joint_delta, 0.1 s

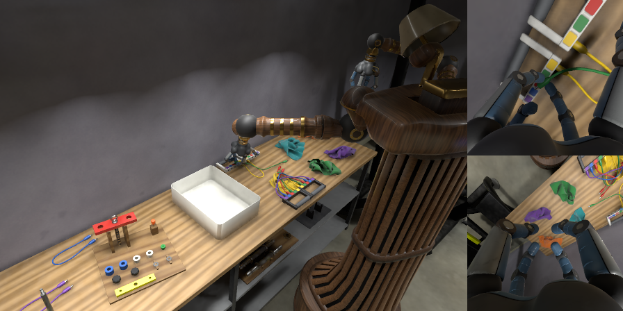R joints 47 106 -70 113 113 -101 36, 569 -154 525, 0 0 -100, 81 58 0, 44, tips 0 -32 178, 31 0 179, 0 31 178, -32 0 179. L joints 70 86 -119 94 71 -50 139, 683 545 46, 26 6 -96, 26 -97 1, 163, tips 0 148 155, 15 1 178, 0 -34 132, -13 0 177. Torso joints 397. Base. Camera -901 1089 1170, 80 -26 -54, -28 -96 5

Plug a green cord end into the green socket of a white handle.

R500498498502498502501501t500500500i500500500m500500500r500500500 L500504493497526510415501t500500500i484499490m500501500r516501490 T503 B500500500
